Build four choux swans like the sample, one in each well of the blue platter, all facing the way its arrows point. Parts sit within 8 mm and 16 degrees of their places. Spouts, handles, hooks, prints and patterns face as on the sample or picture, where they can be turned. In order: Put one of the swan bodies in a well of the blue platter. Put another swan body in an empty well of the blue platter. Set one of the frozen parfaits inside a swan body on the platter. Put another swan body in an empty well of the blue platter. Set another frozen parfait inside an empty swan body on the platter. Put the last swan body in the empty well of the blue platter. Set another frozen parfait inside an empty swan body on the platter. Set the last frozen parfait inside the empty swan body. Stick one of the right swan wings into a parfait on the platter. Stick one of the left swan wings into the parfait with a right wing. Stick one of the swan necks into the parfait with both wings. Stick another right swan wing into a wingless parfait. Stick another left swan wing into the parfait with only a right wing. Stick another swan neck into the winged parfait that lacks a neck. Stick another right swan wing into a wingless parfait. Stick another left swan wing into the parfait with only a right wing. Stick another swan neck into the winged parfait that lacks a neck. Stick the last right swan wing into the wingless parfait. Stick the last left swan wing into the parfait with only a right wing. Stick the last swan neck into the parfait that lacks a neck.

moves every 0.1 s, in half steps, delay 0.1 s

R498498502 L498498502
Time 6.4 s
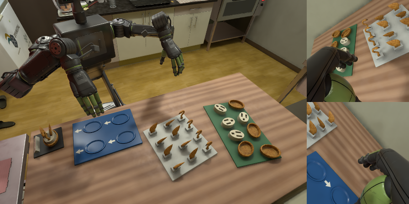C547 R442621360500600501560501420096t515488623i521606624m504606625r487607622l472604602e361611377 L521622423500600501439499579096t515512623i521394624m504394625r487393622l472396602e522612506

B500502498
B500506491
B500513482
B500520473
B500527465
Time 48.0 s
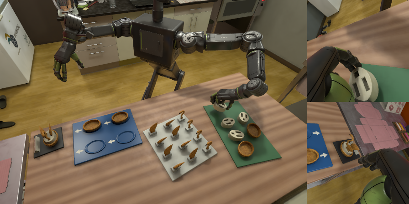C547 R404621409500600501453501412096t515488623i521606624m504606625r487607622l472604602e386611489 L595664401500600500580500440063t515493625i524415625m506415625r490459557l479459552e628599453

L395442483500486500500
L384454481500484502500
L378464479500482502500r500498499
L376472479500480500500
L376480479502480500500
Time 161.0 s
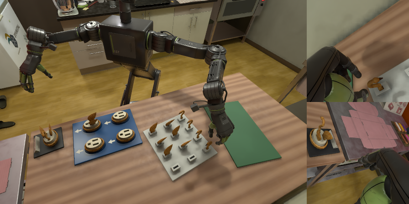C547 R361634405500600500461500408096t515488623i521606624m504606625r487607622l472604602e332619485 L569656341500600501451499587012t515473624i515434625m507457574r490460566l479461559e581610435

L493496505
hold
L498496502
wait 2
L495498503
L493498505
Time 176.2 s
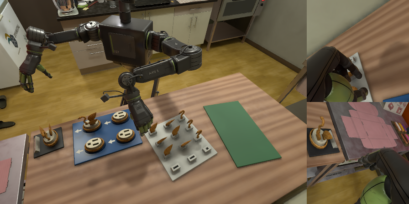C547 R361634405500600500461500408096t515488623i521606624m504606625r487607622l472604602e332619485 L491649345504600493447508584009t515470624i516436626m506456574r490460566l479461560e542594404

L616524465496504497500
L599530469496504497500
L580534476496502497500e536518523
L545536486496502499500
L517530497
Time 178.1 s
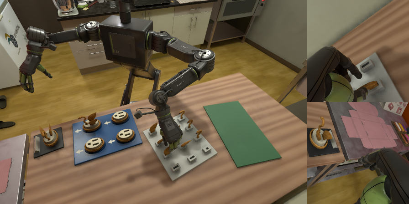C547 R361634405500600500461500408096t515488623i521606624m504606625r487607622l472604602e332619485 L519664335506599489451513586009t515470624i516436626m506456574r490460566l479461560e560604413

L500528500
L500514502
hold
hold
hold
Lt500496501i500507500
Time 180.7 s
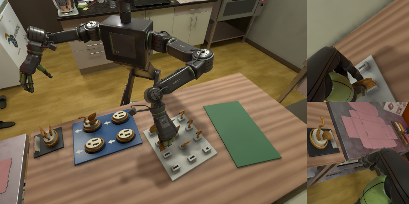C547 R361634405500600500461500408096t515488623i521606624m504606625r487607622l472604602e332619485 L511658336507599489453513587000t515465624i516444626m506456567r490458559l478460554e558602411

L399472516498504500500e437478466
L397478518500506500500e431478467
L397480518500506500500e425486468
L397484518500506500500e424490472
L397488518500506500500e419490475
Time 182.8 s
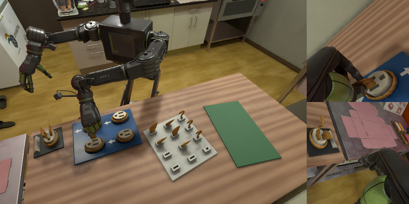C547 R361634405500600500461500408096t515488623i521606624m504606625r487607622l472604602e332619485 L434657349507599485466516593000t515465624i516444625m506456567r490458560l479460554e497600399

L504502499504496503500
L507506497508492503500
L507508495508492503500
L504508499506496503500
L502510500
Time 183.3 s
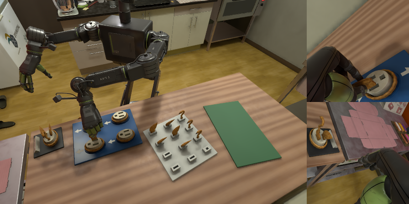C547 R361634405500600500461500408096t515488623i521606624m504606625r487607622l472604602e332619485 L435659348505599490462511592000t515465624i516444625m506456567r490458560l479460554e496601398

L504510501
L504508503
L504508503
L502510500
L502510500
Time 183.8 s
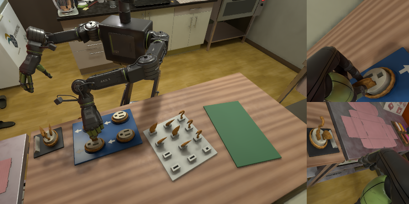C547 R361634405500600500461500408096t515488623i521606624m504606625r487607622l472604602e332619485 L435662348505599491462510592000t515465624i516444625m506456567r490458560l479460554e496603398

L504510503
L504510503
L502508500
L502506500
L502504502
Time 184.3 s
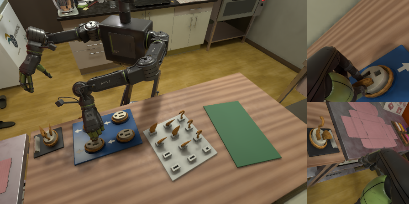C547 R361634405500600500461500408096t515488623i521606624m504606625r487607622l472604602e332619485 L435664348505599491462510592000t515465624i516444625m506456567r490458560l479460554e496605398

L502498502
L504496501
hold
hold
hold
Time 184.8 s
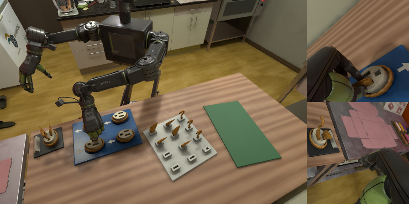C547 R361634405500600500461500408096t515488623i521606624m504606625r487607622l472604602e332619485 L435664348505599491462510592001t515465624i516443626m506456567r490458560l479460554e496605398

hold
Lt500497499i500503499
Lt500499500i500501500
Lt500502500i500498500
Lt500504500i500497500
Lt500505500i499493500m500500501r500500501l500500501
Li499494500m500501503r500500502l500501502
Lt500501500m500501504r500500503l500501504
hold
Lm500500502r500500502
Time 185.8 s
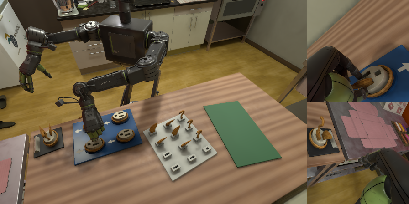C547 R361634405500600500461500408096t515488623i521606624m504606625r487607622l472604602e332619485 L435664348505599491462510592009t515471624i515437625m506457570r490458562l478461556e496605398

L502496502m500500502r500500502l501500502
L502494502m500500502
L501486504r500501501
L501476506m500499501r500501501
L501464504
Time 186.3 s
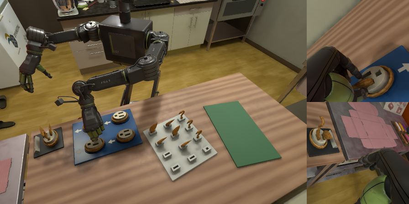C547 R361634405500600500461500408096t515488623i521606624m504606625r487607622l472604602e332619485 L435663348505599491462510592009t515470624i515436626m507457573r490459565l479461560e496604398

L514456503r500501501
L549450499502498500500
L584454497504496503500
L613474496506496503500e602482498
L629490495508496503500e617486507
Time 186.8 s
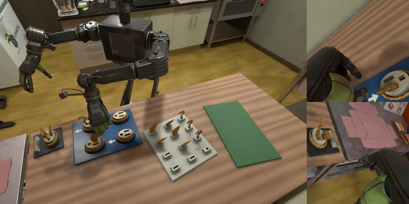C547 R361634405500600500461500408096t515488623i521606624m504606625r487607622l472604602e332619485 L447652348504600492460509591009t515470624i515436626m507456574r490460566l479461560e506599397

L635498496508496503500e617498514
L633500496508496503500e618502524
L631500496508496503500
L633500496508496503500
L633502496508496503500
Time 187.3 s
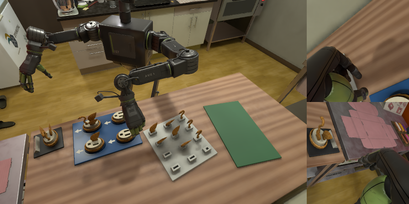C547 R361634405500600500461500408096t515488623i521606624m504606625r487607622l472604602e332619485 L483652346500600499456501590009t515470624i515436626m507456574r490460566l479461560e538598402

L633504496508496503500e589510549
L631506496508496503500
L629506495508496503500
L629508495506496503500
L623512496506496503500
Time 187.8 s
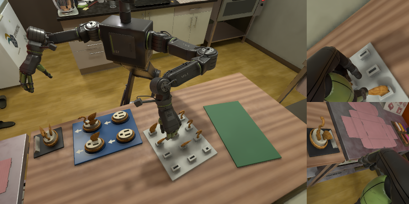C547 R361634405500600500461500408096t515488623i521606624m504606625r487607622l472604602e332619485 L519654345497600507453492588009t515470624i515436626m507456574r490460566l479461560e563602415

L606514497506496503500
L582518499504496503500e526510527
L545524500502498500500e512506512
L516524501502498500500e502500502
L504514501e498504498
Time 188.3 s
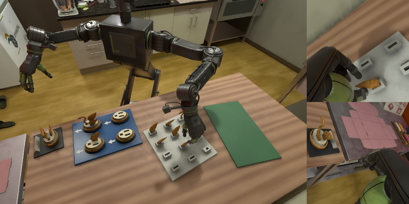C547 R361634405500600500461500408096t515488623i521606624m504606625r487607622l472604602e332619485 L540660344494599511451487586009t515470624i515436626m507456574r490460566l479461560e573606425

Le500504500
hold
hold
L496506501
L494516501
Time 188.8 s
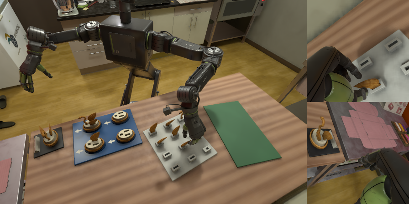C547 R361634405500600500461500408096t515488623i521606624m504606625r487607622l472604602e332619485 L541661343494599511451487586009t515470624i515436626m507456574r490460566l479461560e573607425

L496528501
L498534502
L500528502
L500514502498500500500
L500504502
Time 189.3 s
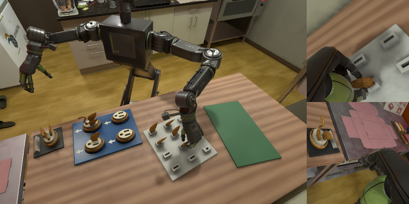C547 R361634405500600500461500408096t515488623i521606624m504606625r487607622l472604602e332619485 L540669343494599511451487586009t515470624i515436626m507456574r490460566l479461560e572608424

hold
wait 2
Lt500495500i501505500
hold
Lt500495500i501506500
Lt500496500i500505500
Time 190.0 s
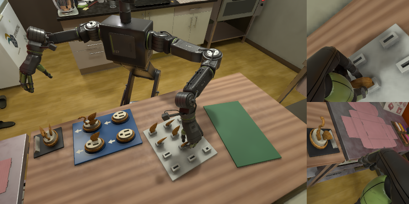C547 R361634405500600500461500408096t515488623i521606624m504606625r487607622l472604602e332619485 L540669343494599511451488586004t515467624i516440626m507456574r490460566l479461560e572609424

Lt500496500i500505500
Lt500498499i500503499
Lt500494497i501506497m500500498r500500498l500500498
Lt500493497i501507497m500500497r500500497
Lt501492498i501507498m500500497l500500497
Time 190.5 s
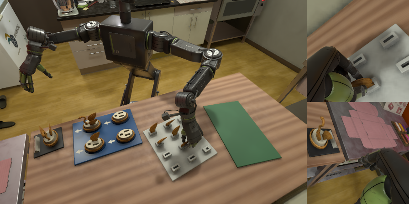C547 R361634405500600500461500408096t515488623i521606624m504606625r487607622l472604602e332619485 L540669343494599510451488586000t515465624i516444625m507456574r490460565l479461559e572609424

Lm500500497r500500497
Lm500500497r500500497l501500498
Lm500500497r500500497l501499498
hold
L500490502t501494498i501506498m500500497r499499498l500500498
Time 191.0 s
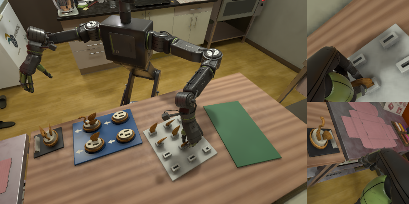C547 R361634405500600500461500408096t515488623i521606624m504606625r487607622l472604602e332619485 L540669343494599511451488586000t515464624i516444626m507456569r491460561l479460555e572609424

L500478502l500499498
L498468502t501495498i501505498
L495460503500502500500r500499500
L475452502t500495499m500500501l500500501
L449444501500502500500i500504499
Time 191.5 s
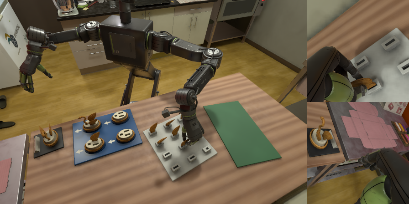C547 R361634405500600500461500408096t515488623i521606624m504606625r487607622l472604602e332619485 L539663343494599510451488586000t515464624i516444625m507456566r490459559l479459553e573608424

L417442499502504500500r500500501e462470463
L391452498502504500500m500500501e444466449
L374466497500506500500e435472445
L370482498502506500500e427482444
L370492498502504500500e420484447
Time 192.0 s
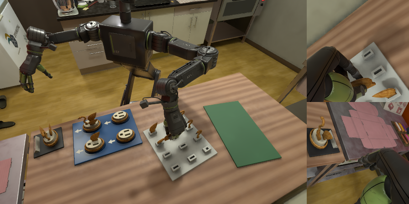C547 R361634405500600500461500408096t515488623i521606624m504606625r487607622l472604602e332620485 L516651343494599511454487588000t515464624i516443626m507456567r490459560l478459554e561601414

L372498499500504500500e412484449
L372500497500506500500
L370500496502506500500
L370504498502506502500
L370506498500506502500e389502471
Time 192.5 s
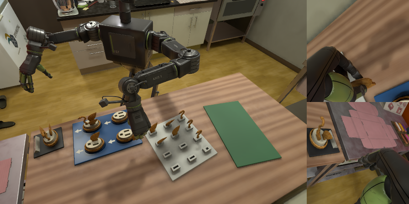C547 R361634405500600500461500408096t515488623i521606624m504606625r487607622l472604602e332619485 L480650342495599513459486590000t515464624i516443626m507456567r490459560l478459554e537598401

L374506497500506502500e388500481
L378506498
L392510498500504500500
L411512500500504500500
L439518499500504502500
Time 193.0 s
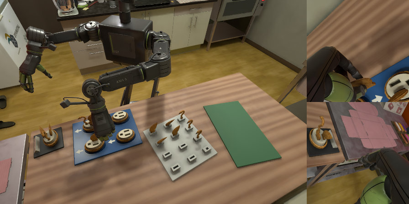C547 R361634405500600500461500408096t515488623i521606624m504606625r487607622l472604602e332619485 L444653341496599514463485592000t515464624i516443626m507456567r490459560l478459554e501600398

L472522499
L494518501
hold
L502500502
hold
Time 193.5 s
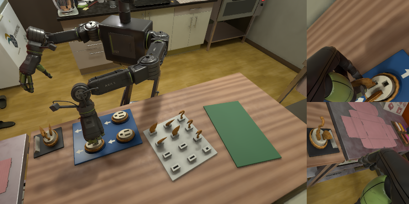C547 R361634405500600500461500408096t515488623i521606624m504606625r487607622l472604602e332619485 L437658341495599514465485592000t515464624i516443626m507456567r490459560l478459554e497603398

hold
hold
L504498501
L506498501
L506498501
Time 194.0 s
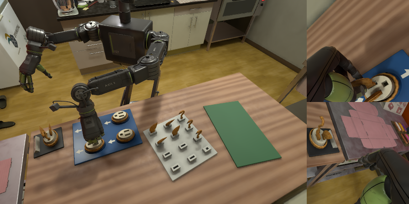C547 R361634405500600500461500408096t515488623i521606624m504606625r487607622l472604602e332619485 L437658341495599514465485592000t515464624i516443626m507456567r490459560l478459554e497603398

hold
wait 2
L502502500498498498500
L502508500498494498500
L502510502
L504510503
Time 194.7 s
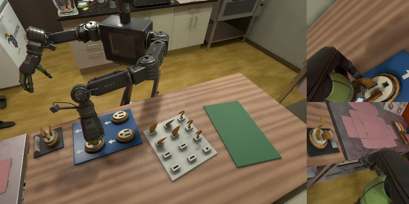C547 R361634405500600500461500408096t515488623i521606624m504606625r487607622l472604602e332619485 L438659341496599513462486591000t515464624i516443626m507456567r490459560l478459554e496603398

L504508501
L504508501
L502508502
L502510502
L504510503
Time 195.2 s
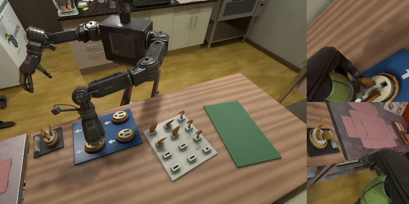C547 R361634405500600500461500408096t515488623i521606624m504606625r487607622l472604602e332619485 L438662341496599513462486591000t515464624i516443626m507456567r490459560l478459554e496605398

L504510501
L504508501
L502508502e492498501
L502506502
L504498503
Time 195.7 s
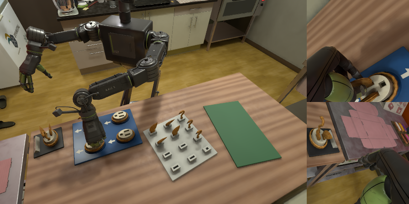C547 R361634405500600500461500408096t515488623i521606624m504606625r487607622l472604602e332619485 L438664340496599513462486591000t515464624i516443626m507456567r490459560l478459554e496606398

L504498503
hold
hold
Lt502496499m500500501r500500501l501501501
hold
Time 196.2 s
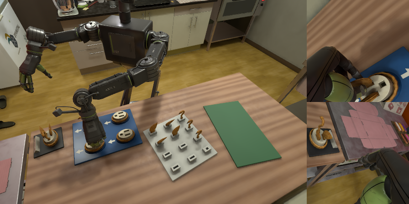C547 R361634405500600500461500408096t515488623i521606624m504606625r487607622l472604602e332619485 L438664341496599513462486591000t515464624i516443626m507456567r490459560l478459554e496605398

Lt501496499i500504499
Lt500498500i500501500l500500499
L502498500t500501500i500499500m500500499r500500499l500499499
Lt500503500i500497500
L502498502t500505500i500495500
Lt500508500i499492500m500500502r500500502l500500502
Lt500505500m500501504r500500503l500502503
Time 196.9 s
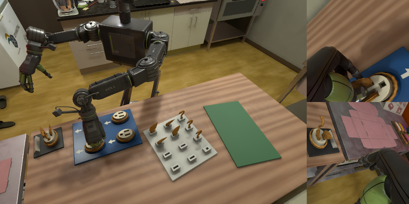C547 R361634405500600500461500408096t515488623i521606624m504606625r487607622l472604602e332619485 L438664341496599514462486591004t515467625i516440626m507456567r490459560l479459554e496605398

Lm500501505r500500503l500501504
Ll501501503
Lm499500502r500500502l500500502
Lm499500502r500500502l500500501
hold
L504496501r500501501
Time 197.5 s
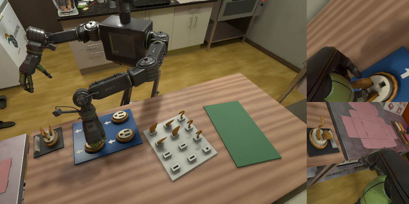C547 R361634405500600500461500408096t515488623i521606624m504606625r487607622l472604602e332619485 L438664341496599513462486591012t515472625i515434626m506457574r490459565l478461559e496605398

L504490501r500501501
L504480499
L504468499
L508458499
L540456505
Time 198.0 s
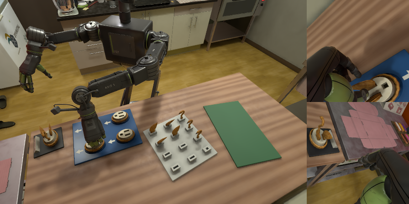C547 R361634405500600500461500408096t515488623i521606624m504606625r487607622l472604602e332619485 L438659340495599513462486591012t515472625i515434626m506457574r490460566l478461559e496604398

L577456512498498500500
L609462516496496499500
L626470521
L632478522498498498500
L631482520496496497500e617488528
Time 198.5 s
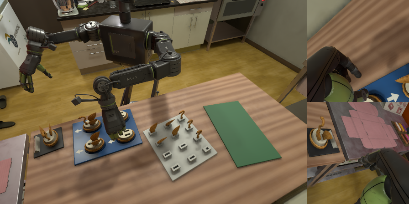C547 R361634405500600500461500408096t515488623i521606624m504606625r487607622l472604602e332619485 L463650343496599511460488591012t515472625i515434626m506457574r490460566l478461559e520598398

L631488520496496497500e610492534
L630488522496496497500e608502542
L632490522496496497500e603508549
L633492520496496497500e601512559
L633496520496496497500e592516564
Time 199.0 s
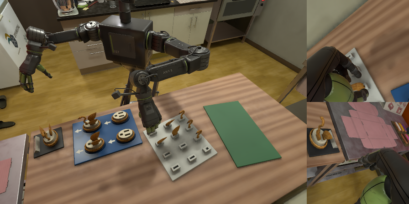C547 R361634405500600500461500408096t515488623i521606624m504606625r487607622l472604602e332619485 L499647348497600507457493590012t515472625i515434626m506457574r490460566l478461559e551597408

L631496520496496497500
L630498522496496497500
L630500522496496497500
L628504522496496497500
L626506521496496499500
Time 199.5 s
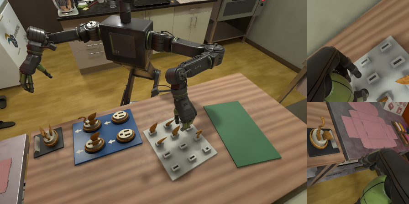C547 R361634405500600500461500408096t515488623i521606624m504606625r487607622l472604602e332619485 L535647353499600503453497588012t515472625i515434626m506457574r490460566l478461559e575604427

L612510519496496497500
L593514515496496497500
L559520511
L530524505
L508518503
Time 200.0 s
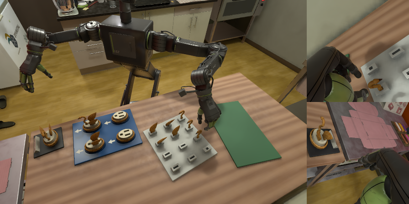C547 R361634405500600500461500408096t515488623i521606624m504606625r487607622l472604602e332619485 L560653356500600500451499587012t515472625i515434626m506457574r490460566l478461559e585612444

L500506502
hold
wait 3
L495496503
hold
L495496503
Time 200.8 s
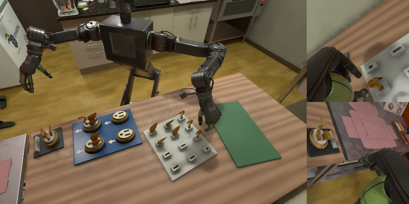C547 R361634405500600500461500408096t515488623i521606624m504606625r487607622l472604602e332619485 L559654356500600500451500587012t515472625i515434626m506457574r490460566l478461559e585612445

hold
hold
L500498502
L502506500
L502518500498498500500
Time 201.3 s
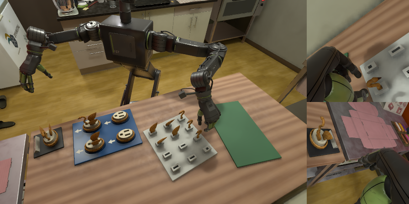C547 R361634405500600500461500408096t515488623i521606624m504606625r487607622l472604602e332619485 L559654356500600500451500587012t515472625i515434626m506457574r490460566l478461559e585612444

L502530502
L500534502
L500526502
L500514502
L500504502
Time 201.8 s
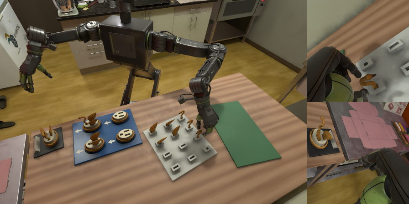C547 R361634405500600500461500408096t515488623i521606624m504606625r487607622l472604602e332619485 L559662356500600500450500587012t515472625i515434626m506457574r490460566l478461559e585612445

hold
hold
Lt500494500i500506500
hold
Lt500494500i501507500
Lt500495500i501507500
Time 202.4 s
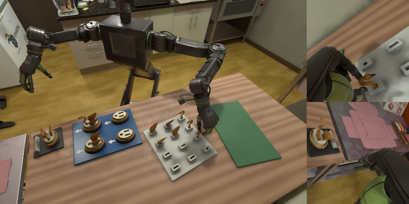C547 R361634405500600500461500408096t515488623i521606624m504606625r487607622l472604602e332619485 L559662356500600500450500587004t515467625i515439626m506457574r490460566l478461559e585612445

Lt500495500i501507500
Lt500495500i501507500
Lt500497499i500504498
L499498504t501493497i501508496m500500498r500499498l501500499
Lt501491497i501507497m500500497r500500497l501500497
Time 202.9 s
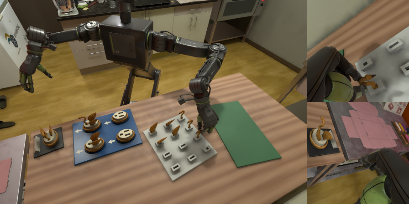C547 R361634405500600500461500408096t515488623i521606624m504606625r487607622l472604602e332619485 L559662356500600500450500587000t515465625i516446626m506457574r490460566l478461559e585612445

Lt501488497i501509497m500500497
Lm501500497r500500497l500500498
Lt501491498i502511497m501500497r500500497l500500498
hold
L500496502i502510497m500500497r500500497l500499498
